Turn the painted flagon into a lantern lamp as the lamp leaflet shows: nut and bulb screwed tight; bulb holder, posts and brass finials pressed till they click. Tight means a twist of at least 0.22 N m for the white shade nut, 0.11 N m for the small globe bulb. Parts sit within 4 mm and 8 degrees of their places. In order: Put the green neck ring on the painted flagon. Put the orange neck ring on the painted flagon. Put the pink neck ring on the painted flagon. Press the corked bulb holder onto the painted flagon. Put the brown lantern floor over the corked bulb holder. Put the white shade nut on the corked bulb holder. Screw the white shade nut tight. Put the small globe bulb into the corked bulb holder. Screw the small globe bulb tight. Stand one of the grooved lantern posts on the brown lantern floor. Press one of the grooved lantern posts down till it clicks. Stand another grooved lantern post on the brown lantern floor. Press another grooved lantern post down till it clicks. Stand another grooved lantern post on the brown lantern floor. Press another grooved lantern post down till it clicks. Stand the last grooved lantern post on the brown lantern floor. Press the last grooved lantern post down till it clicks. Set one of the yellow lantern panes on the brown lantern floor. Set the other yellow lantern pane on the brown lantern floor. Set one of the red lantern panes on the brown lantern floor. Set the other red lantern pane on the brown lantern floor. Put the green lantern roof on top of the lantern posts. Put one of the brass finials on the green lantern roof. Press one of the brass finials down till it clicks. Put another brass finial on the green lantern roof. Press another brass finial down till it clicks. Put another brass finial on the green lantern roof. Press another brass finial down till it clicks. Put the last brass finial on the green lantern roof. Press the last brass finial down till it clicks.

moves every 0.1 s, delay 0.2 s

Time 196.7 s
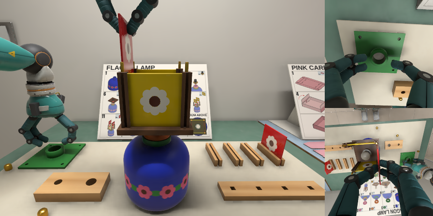C517 R487486322495600499400495501000t500492645i512507646m488508646e557438290 L422557352500600500600500501048t500534630i512468631m488468631e400485282 E500517

R501537500e505515506
R500537500e504515505
R500531499e503514504
R500521499e502510503
R500512500e501504501
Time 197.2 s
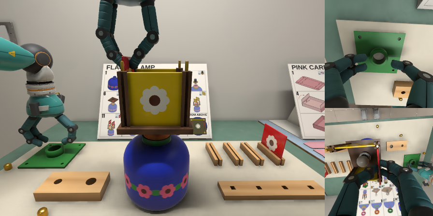C517 R487502322495600499400495501000t500492645i512507646m488508646e559444293 L422557352500600500600500501048t500534630i512468631m488468631e400485282 E500517

Re500502501
hold
hold
R500499500t500507497i500494498m500495498
R500499500t500502499i500498499m500498499
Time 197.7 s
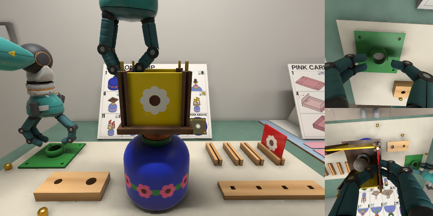C517 R487506322495600499400495501000t500492645i512507646m488508646e559446294 L422556352500600500600500501048t500534630i512468631m488468631e400485282 E500517

Rt500499500i500501500m500501500
R500497500t500498500i500502500m500502500
R500490500t500497500i500503500m500503500
R501480500t500496500i500504500m500504500
R506469501t500493500i500507500m500506500
R514463504
R530469509m500504500
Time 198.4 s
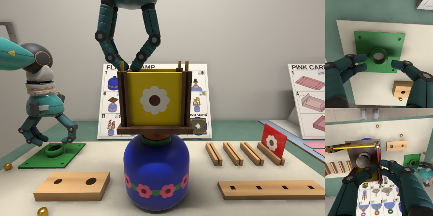C517 R488500322495600499400495501006t500488645i512511647m488512646e559444293 L422556352500600500600500501048t500534630i512468631m488468631e399485282 E500517

R545481514e533490494
R555495517
R558504517
R558514518
R557518518500499499500e538511492
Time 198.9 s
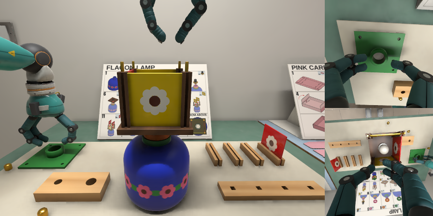C517 R509489328494600499400494501016t500483645i512516647m488516646e573439290 L422557352500600500600500501048t500534630i512468631m488468631e400485282 E500517

R556522517e536511490
R555525517e533513490
R554528516e529515491
R553530516
R551532516501500500500
